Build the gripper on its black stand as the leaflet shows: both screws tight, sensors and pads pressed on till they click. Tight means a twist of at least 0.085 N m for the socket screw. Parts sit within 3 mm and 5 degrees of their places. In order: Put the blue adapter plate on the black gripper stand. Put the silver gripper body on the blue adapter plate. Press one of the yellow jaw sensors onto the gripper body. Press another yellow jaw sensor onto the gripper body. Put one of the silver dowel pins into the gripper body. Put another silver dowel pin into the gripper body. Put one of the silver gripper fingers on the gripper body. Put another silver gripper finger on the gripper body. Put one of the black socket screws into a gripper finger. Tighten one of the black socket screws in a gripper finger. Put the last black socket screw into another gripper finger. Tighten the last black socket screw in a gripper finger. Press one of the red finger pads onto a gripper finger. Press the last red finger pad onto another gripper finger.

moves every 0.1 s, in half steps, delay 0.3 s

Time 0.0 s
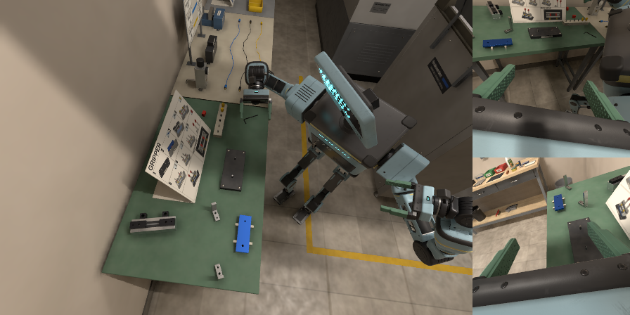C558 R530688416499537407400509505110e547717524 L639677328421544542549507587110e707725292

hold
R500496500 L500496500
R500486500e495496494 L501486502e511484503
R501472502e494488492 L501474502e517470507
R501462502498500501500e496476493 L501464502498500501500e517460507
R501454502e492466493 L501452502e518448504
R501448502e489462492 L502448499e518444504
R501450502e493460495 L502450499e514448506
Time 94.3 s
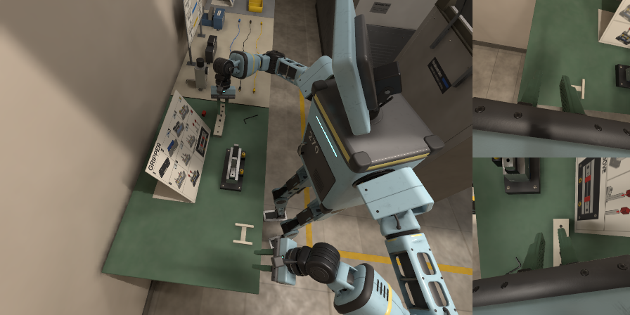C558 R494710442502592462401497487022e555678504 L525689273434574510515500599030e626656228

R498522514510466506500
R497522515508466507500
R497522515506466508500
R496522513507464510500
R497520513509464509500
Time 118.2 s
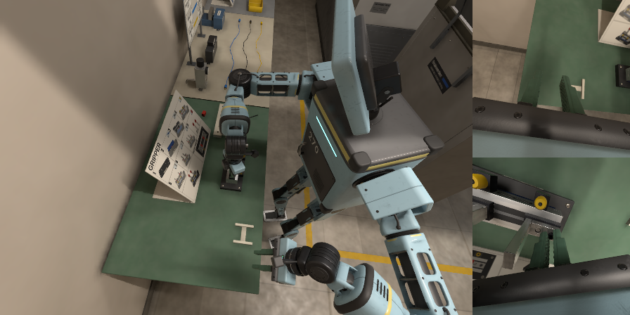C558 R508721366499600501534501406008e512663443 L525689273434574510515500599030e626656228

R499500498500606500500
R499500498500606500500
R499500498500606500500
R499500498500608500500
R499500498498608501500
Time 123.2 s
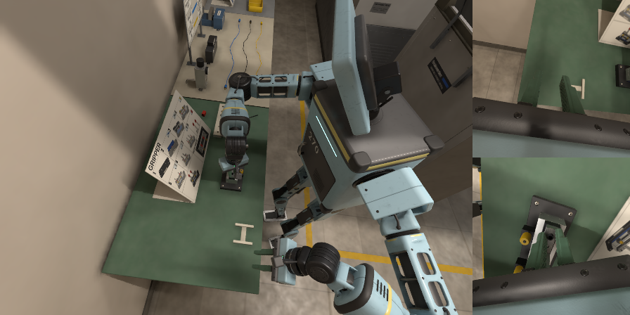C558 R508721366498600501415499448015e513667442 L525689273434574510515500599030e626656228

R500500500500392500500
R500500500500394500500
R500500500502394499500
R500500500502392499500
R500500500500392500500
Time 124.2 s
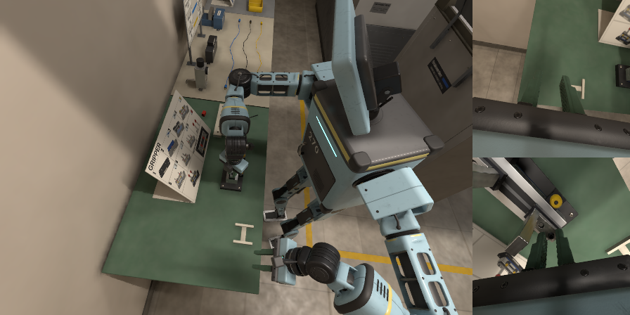C558 R508721366499600501585502448015e512662442 L525689273434574510515500599030e626656227

R500502500500496500500
hold
R500500500500500500485
hold
hold
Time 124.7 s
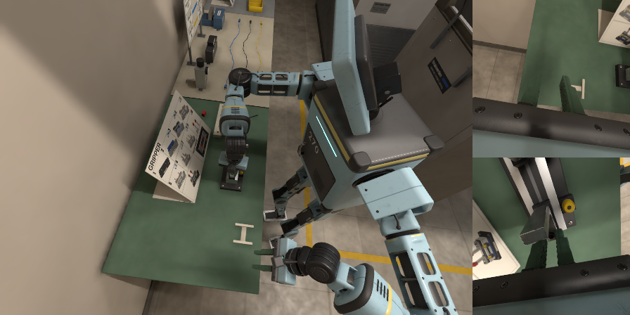C558 R508721366499600501598502478015e512662443 L525689273434574510515500599030e626656228

hold
hold
hold
hold
hold
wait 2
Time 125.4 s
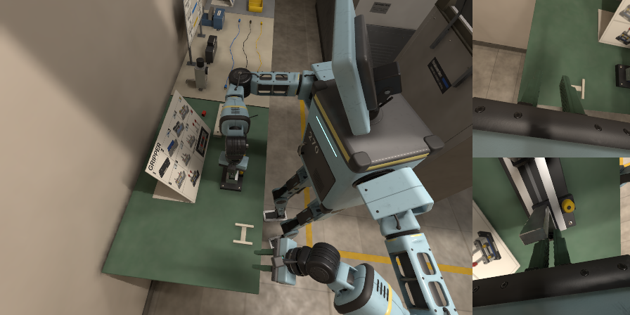C558 R508721366499600501598502478009e512662443 L525689273434574510515500599030e626656228

R500500500500528500500
R500500500500558500500e500496500
R500500500500582500500
R500500500500598500500
R500500500500606500500
R500500500500606500500
R500500500500606500500
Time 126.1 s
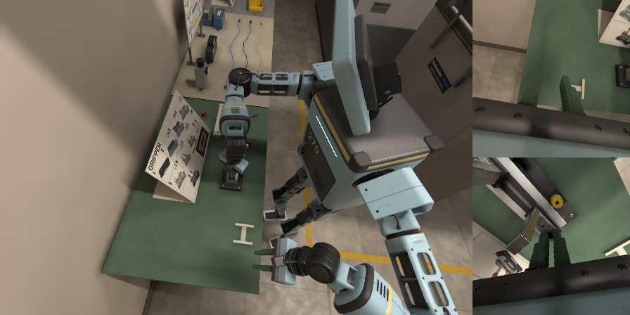C558 R508721366499600501576502435009e512662443 L525689273434574510515500599030e626656228

R502500499500608500500
R502500499500608500500
R501500497500606500500
R501500497500606500500
R501500497498608501500
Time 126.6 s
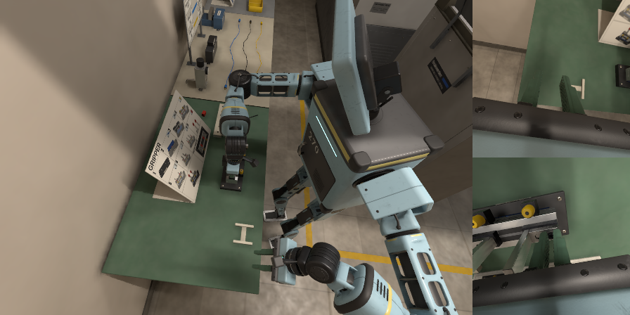C558 R508721366498600502484501401009e512664443 L525689273434574510515500599030e626656228

R501502497498608501500
R501502497498608501500
R500502496498608501500
R498502496498608501500
R498502496498606501500
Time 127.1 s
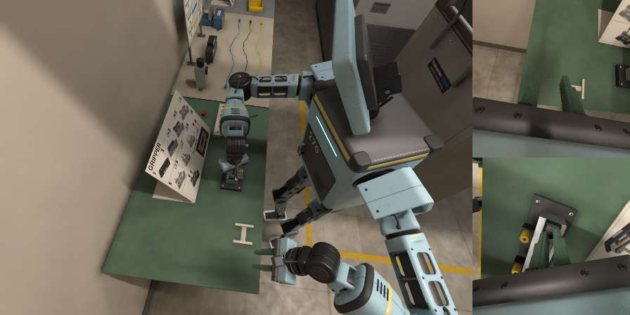C558 R508721366499600502407500463009e513667443 L525689273434574510515500599030e626656228

R498502496498608501500
R498502496498606501500
R498502496500608500500
R496502497500608500500
R496502497499606503500
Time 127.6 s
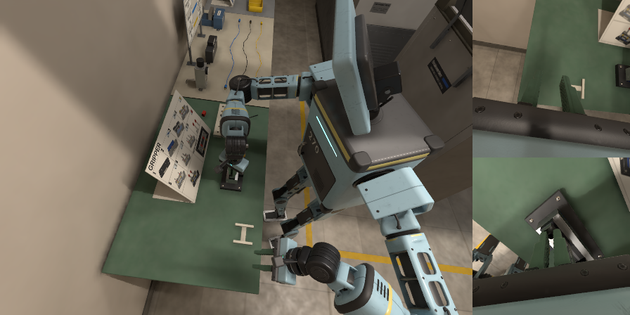C558 R508721366499600501420498561009e513670443 L525689273434574510515500599030e626656228

R496502497499608503500
R497502499500608500500e502508499
R497502499500608500500
R497502499501608502500
R496502500501608502500
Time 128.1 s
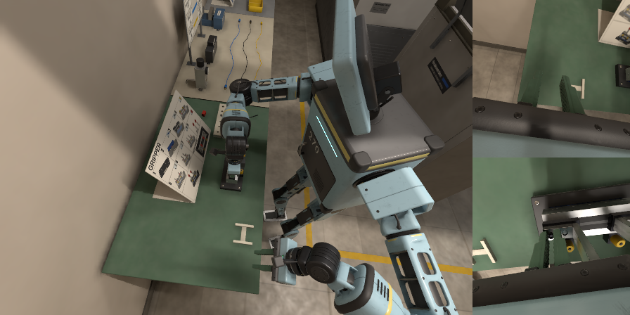C558 R508721366499600501510499599009e514674442 L525689273434574510515500599030e626656228

R496502500500604500500
R496502502500590500500
R498502501501568502500
R498502501501538502500
hold
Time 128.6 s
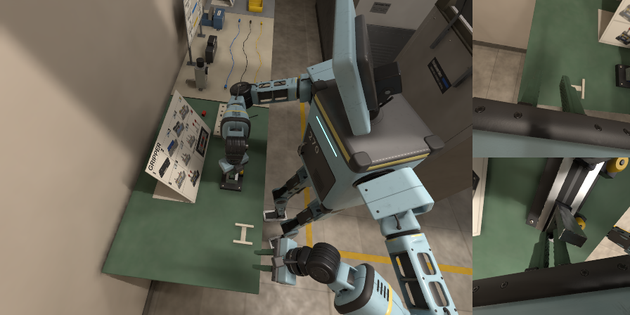C558 R508721366499600501589500545009e515678441 L525689273434574510515500599030e626656227

R498502501500502500500
hold
R498502501500500500510
R498502501500500500506
hold
hold
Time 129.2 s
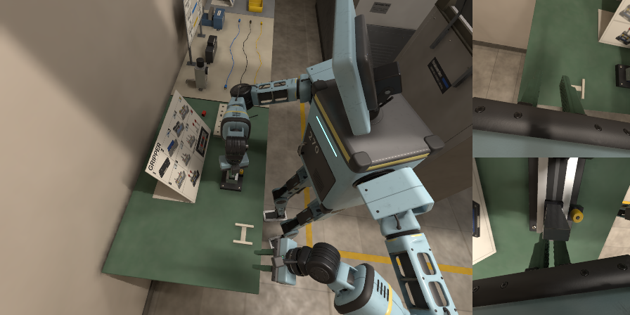C558 R508721365499600501598501522009e516680441 L525689273434574510515500599030e626656228

R500500500500494500500
R500500500500472500500
R500500500500446500500
R500498500500420500500
R500500500500400500500
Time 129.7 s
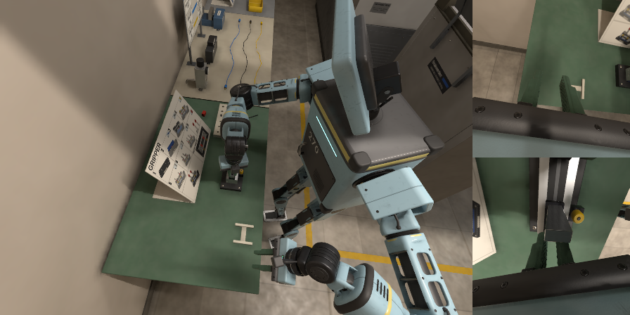C558 R508722366499600501597501524015e516680441 L525689273434574510515500599030e626656228

R500500500500392500500
R500498500500394500500
R502500499500394500500
R502500499500392500500
R500500500500392500500
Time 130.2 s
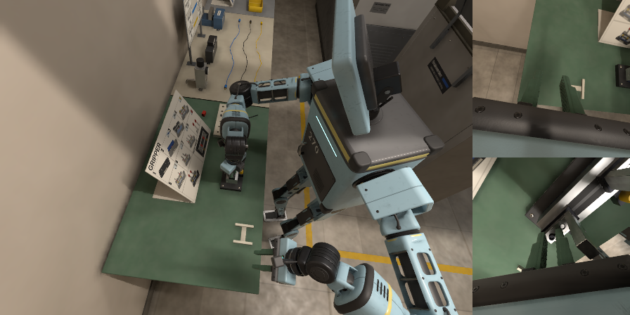C558 R508721366499600501552500585015e515676442 L525689273434574510515500599030e626656228

R500500500500394500500
R500500500500394500500
R500500500500392500500
R500500500500392500500
R500500500500392500500
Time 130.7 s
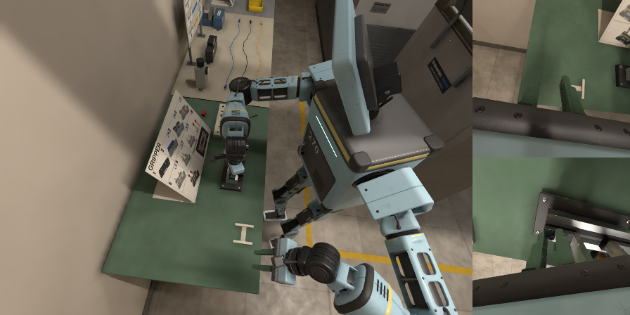C558 R508721366498600501454498589015e514672442 L525689273434574510515500599030e626656228

R500498500500394500500
R500500500502392499500
R500500500502392499500
R499500498499392498500e498482501
R500500500499392498500
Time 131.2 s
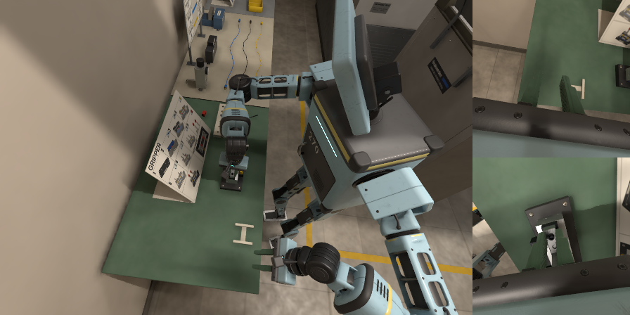C558 R508721366498600501400498507015e513669443 L525689273434574510515500599030e626656228

R500500500500394500500
R500500500500392500500
R500500500500392500500
R500500500500392500500
R500500500500392500500
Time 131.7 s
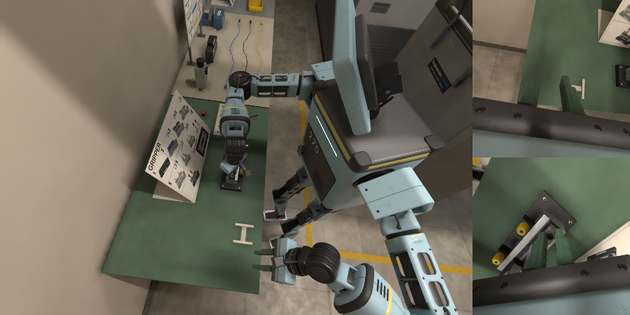C558 R508721366499600501442500418015e512665442 L525689273434574510515500599030e626656228

R500498500500392500500
R500500500500396500500
R500500500500412500500
R500500500500432500500
R500500500500462500500
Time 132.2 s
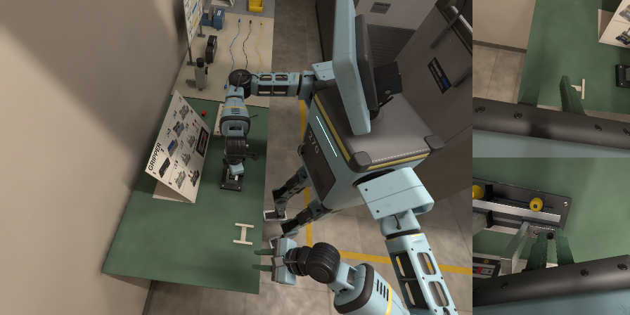C558 R508721366499600501541502409015e512663442 L525689273434574510515500599030e626656228

hold
hold
R500500500500500500485
hold
hold
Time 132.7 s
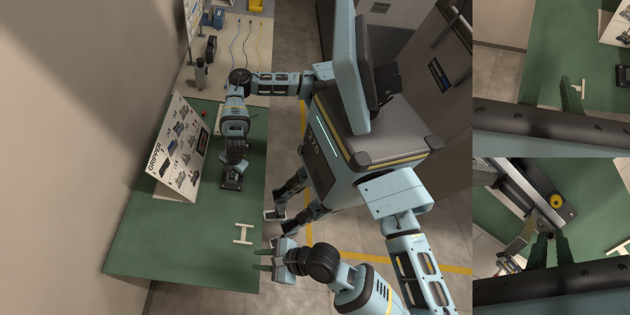C558 R508721366499600501581502441015e512662442 L525689273434574510515500599030e626656228

hold
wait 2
R500500500500526500500
R500500500500554500500
R500500500500578500500
R500500500500594500500
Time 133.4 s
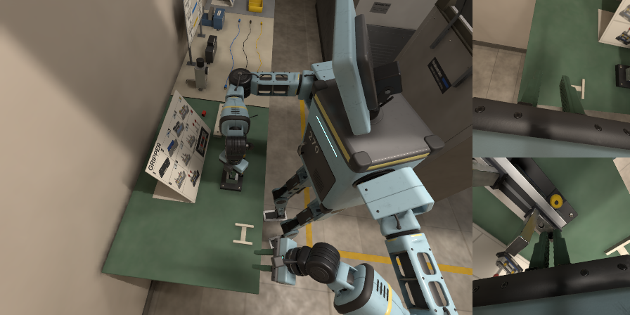C558 R508721366499600501581502441008e512662443 L525689273434574510515500599030e626656228

R500500500500600500500
R501500497500600500500e499500498
R501500497500600500500
R501500497500600500500
R501500497498602501500
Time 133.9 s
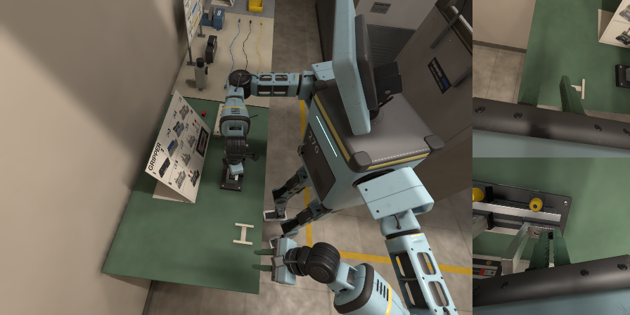C558 R508721366499600501519502402008e512664443 L525689273434574510515500599030e626656228

R501500497498602501500
R501500497498600501500
R500500496498602501500
R500500496498602501500
R500500496498602501500
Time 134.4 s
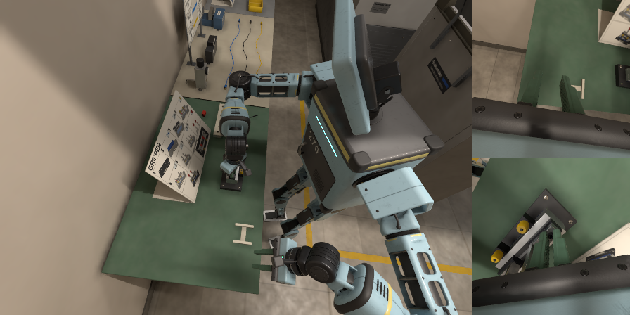C558 R508721366499600502430500429008e512665442 L525689273434574510515500599030e626656228

R498500496498600501500
R498500496498600501500
R498500496498602501500
R498500496498602501500
R498500496498602501500
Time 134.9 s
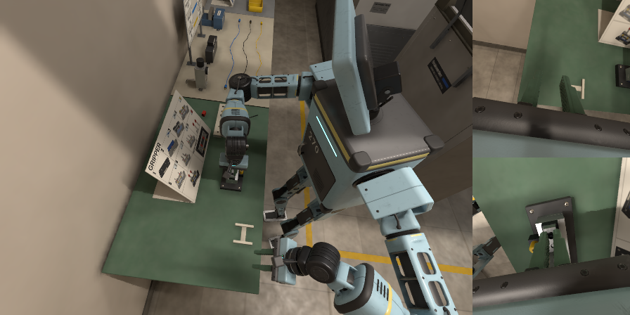C558 R508721366499600502401499517008e513669442 L525689273434574510515500599030e626656228

R498500496498602501500
R496500497500602500500
R497500499500602500500
R500502500501602502500
R502502499500598500500
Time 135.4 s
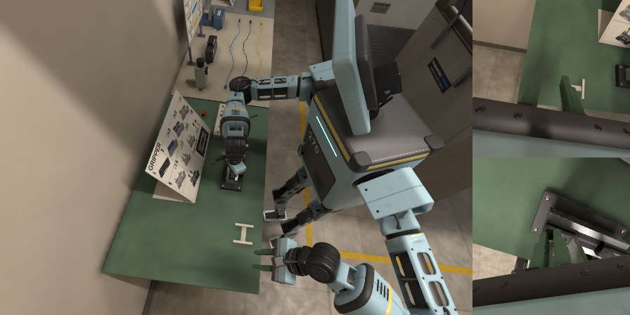C558 R508721366499600501458499591009e514672442 L525689273434574510515500599030e626656228

R502502499500584500500
R499502498500566500500
R499502498500536500500
R499502498500512500500
hold
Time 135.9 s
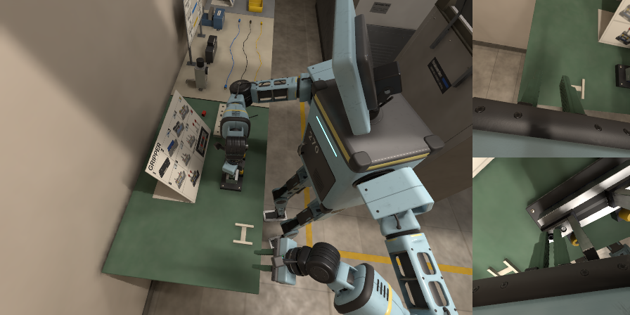C558 R508721366499600501547499588009e515676442 L525689273434574510515500599030e626656228

hold
R499502498498514501500
R499502498498532501500
R499502498500546500500
R499500498500552500500
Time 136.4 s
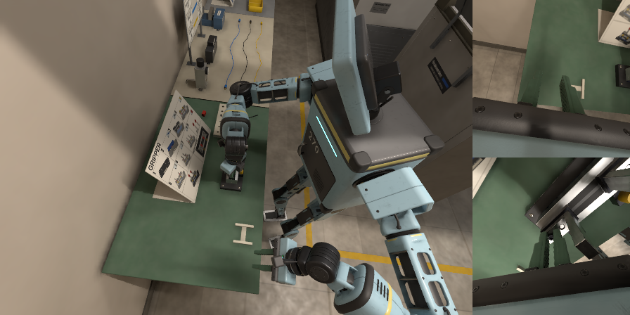C558 R508721366499600502561499580009e515677441 L525689273434574510515500599030e626656228

R499500498500548500500
R499500498500538500500
R499500498500520500500
R499500498498506501500
hold
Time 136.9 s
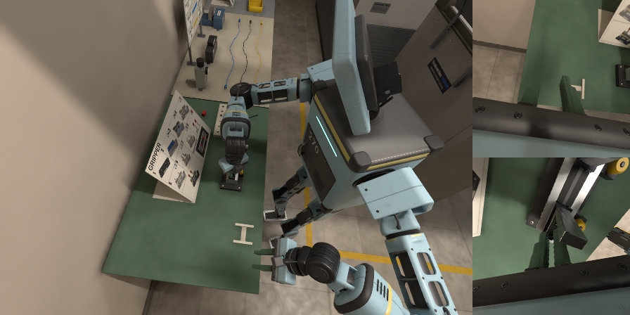C558 R508722366499600502587500549009e515679441 L525689273434574510515500599030e626656228

hold
R499500498500500500500
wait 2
R499500498500500500510
R499500498500500500507
hold
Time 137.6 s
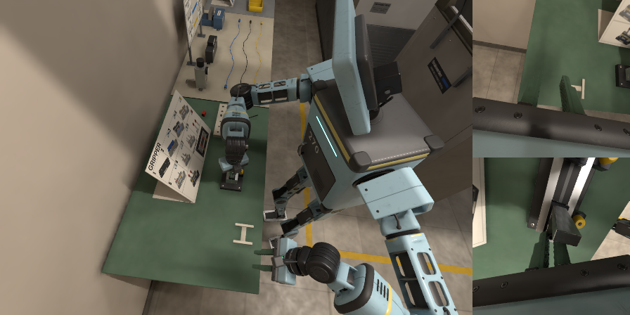C558 R508721366499600501591500541009e516679441 L525689273434574510515500599030e626656228

hold
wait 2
R500502500500474500500
R500502500500444500500
R500500500500420500500e494480505
R501500502500406500500
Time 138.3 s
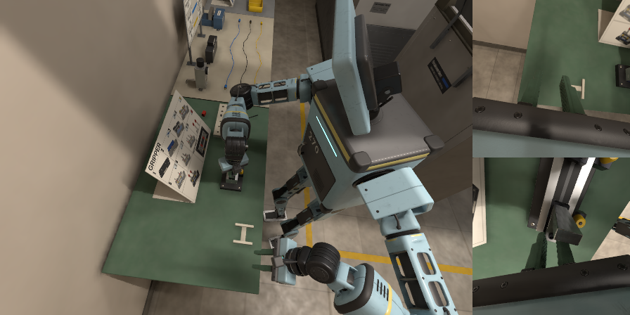C558 R508721365499600501591500541016e515679441 L525689273434574510515500599030e626656228

R500498500500400500500
R500500500500398500500
R500500500500396500500
R500500500500396500500
R500500500500396500500
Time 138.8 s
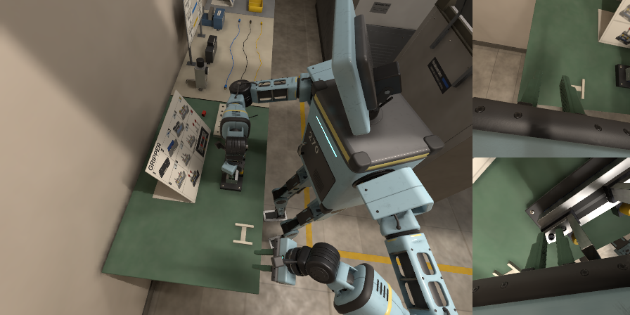C558 R508722366499600502538499592016e514675442 L525689273434574510515500599030e626656227

R500500500500398500500
R500500500499398498500
R500500500500396500500
R500500500500396500500
R500498500500398500500
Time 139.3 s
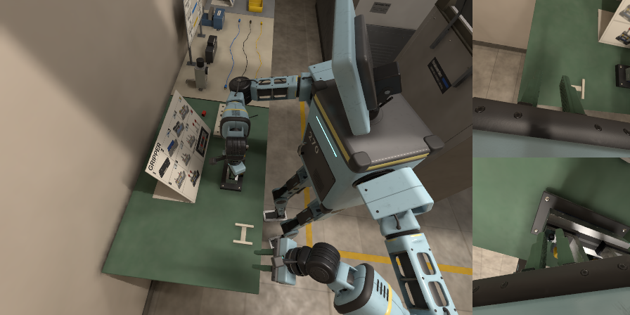C558 R508722366498600501444498583016e513672442 L525689273434574510515500599030e626656228

R500500500500398500500
R500500500500396500500
R500500500500396500500
R500500500500396500500
R500500500500396500500e497484499
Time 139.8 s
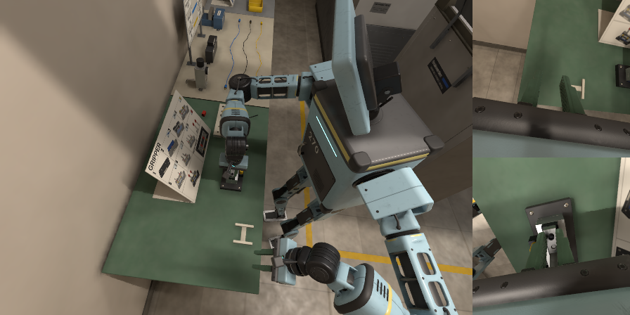C558 R508722366499600501400499499016e513669442 L525689273434574510515500599030e626656228

R500500500500398500500
R500500500500398500500
R500500500502400499500
R500498500500414500500
R500500500500434500500
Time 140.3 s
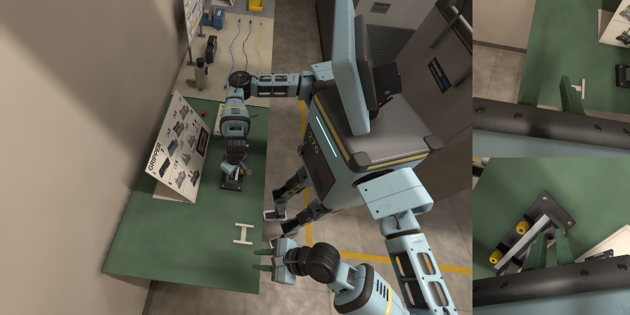C558 R508722366498600501446500416016e512665443 L525689273434574510515500599030e626656227

R500500500500464500500
hold
hold
hold
R500490500
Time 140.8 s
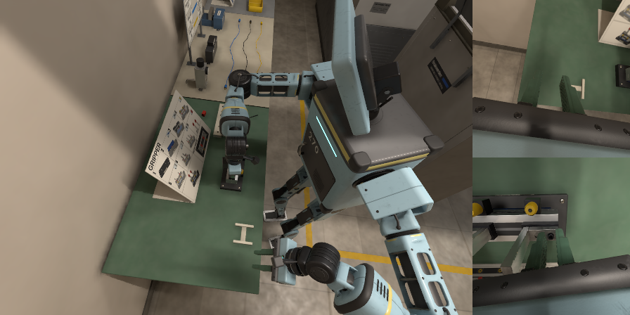C558 R508722366498600501512501401016e512664443 L525689273434574510515500599030e626656227

R500474500
R500450500
R498430501
R497416504
R494414510
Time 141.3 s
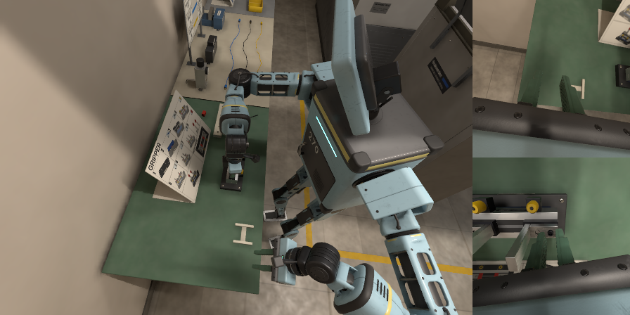C558 R508718366499600501512501401016e512662443 L525689273434574510515500599030e626656227

R484432531
R471460553500502500506
R459490573499506498500
R454512585500506500500e518502574
R454528589502506499500
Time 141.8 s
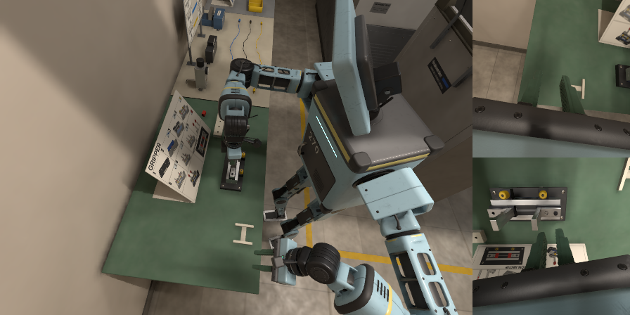C558 R505697370498600501512501401016e512652445 L525689273434574510515500599030e626656228

R453534587500506500500
R456540588500506500500
R460538588500506500500
R467540589500506500500
R474540593501506502500
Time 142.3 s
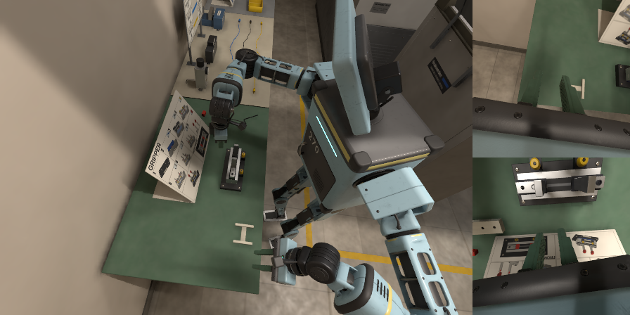C558 R493703394499600501506501400022e517654465 L525689273434574510515500599030e626656228

R483542594501506502500
R491540595500506500500
R498540596500506500500
R505540597502506499500e550502557
R509538595502506499500e553498554
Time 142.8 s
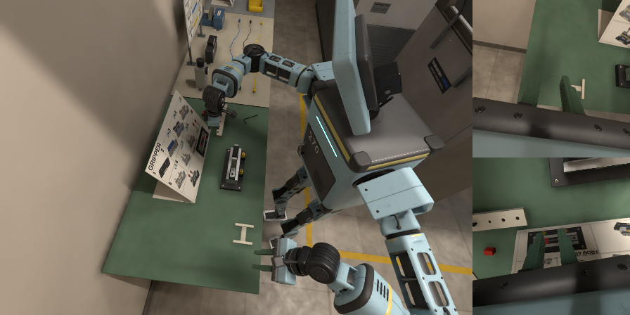C558 R485714419499600501500501400022e527659482 L525689273434574510515500599030e626656228

R513538595500506500500
R516538595501506502500
R517538595500506500500
R515534585500506500500
R511530573
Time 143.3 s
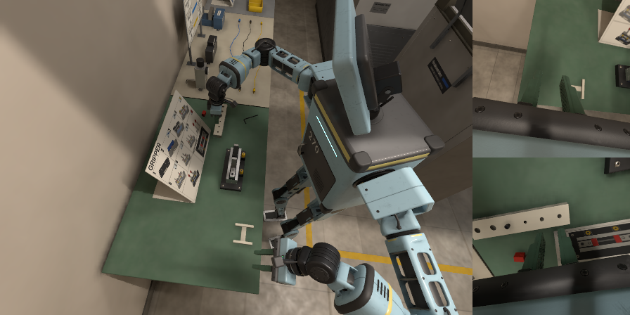C558 R487725446500600501495501400022e541660498 L525689273434574510515500599030e627656228

R507520553500504500500
R505512531
R503504514
hold
hold
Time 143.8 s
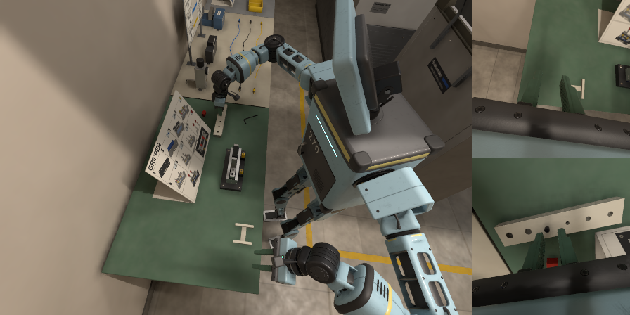C558 R491733465500600500490500400022e553660506 L525689273434574510515500599030e626656228

R499500498
hold
hold
R500506500
R500512500
R500520500
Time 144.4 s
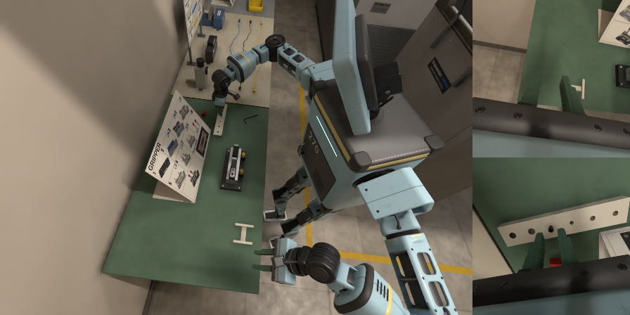C558 R491733466500600501490501400022e554660507 L525689273434574510515500599030e626656228

R500524500503500501500
R501520502
R501514502500500500500
hold
R500502500
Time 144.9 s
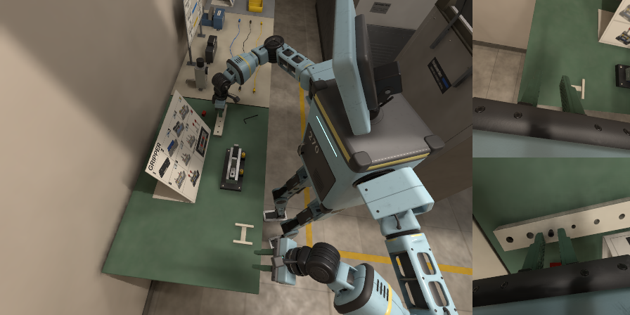C558 R491738466500600502490502400022e554661506 L525689273434574510515500599030e626656228

R500500500500500500478
hold
hold
hold
hold
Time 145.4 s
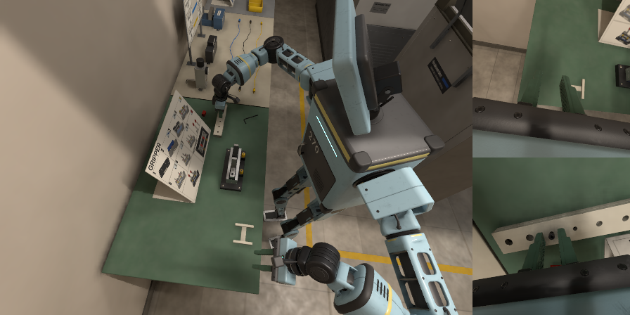C558 R491739466500600501490501400015e553662506 L525689273434574510515500599030e626656228

hold
R499492498
R499484498
R502472495
R506464486
R513460460
R521460435
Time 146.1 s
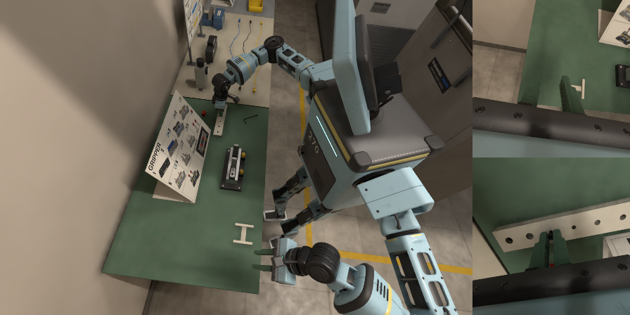C558 R491737466500600501490501400009e554662506 L525689273434574510515500599030e626656228

R525462422
R527466416e471492483
R529470413
R529472413
R529474413
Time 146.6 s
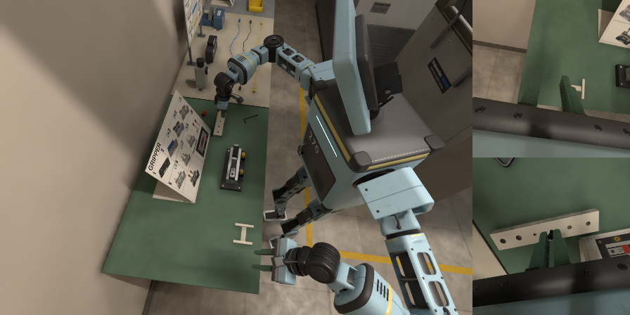C558 R495727453500600502490502401009e551660505 L525689273434574510515500599030e626656228

R528474411
R530472410
R528474411
R528478411e448494444
R530482415e449492441
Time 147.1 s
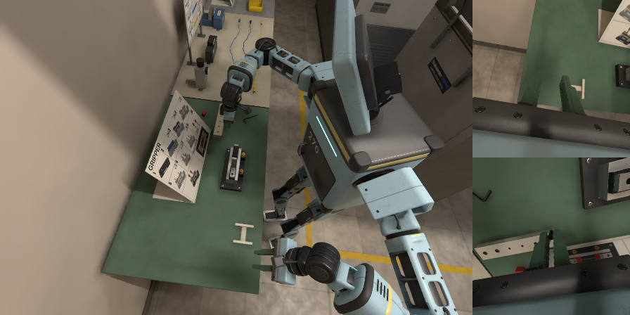C558 R503719429499600502490502401009e540660497 L525689273434574510515500599030e626656228

R523492432
R517504451
R508508471
R503512489
hold
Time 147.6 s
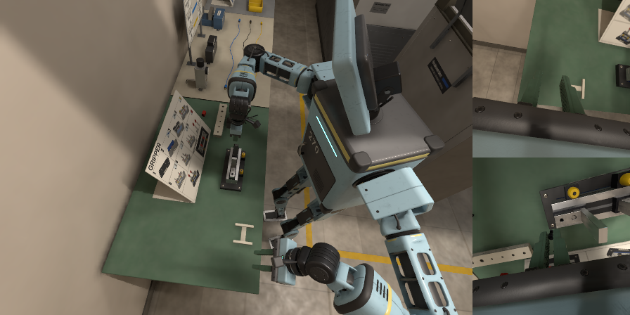C558 R511714407499600502490502401009e526659482 L525689273434574510515500599030e626657228

R500502500
hold
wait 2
R500504500
R499506498
R499510498
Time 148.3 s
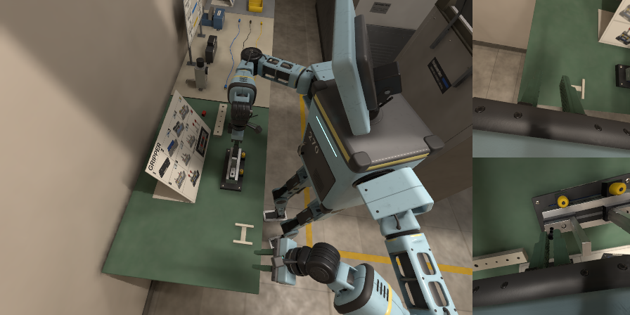C558 R512715403499600502490501400009e524661479 L525689273434574510515500599030e626656228

R500514500
R500516500
R498514501
R498514501
R500512500
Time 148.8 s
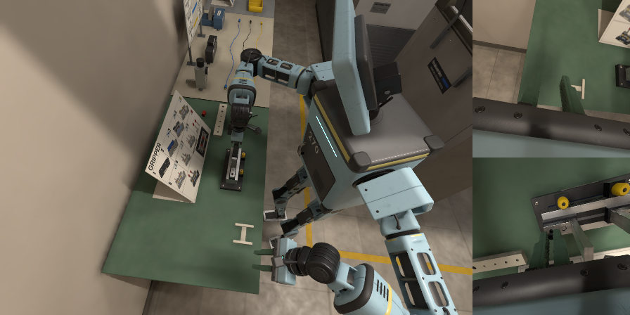C558 R512718402499600502490501400009e524662478 L525689273434574510515500599030e626656228

R500508500
R500506500
hold
hold
R500504500500526500500
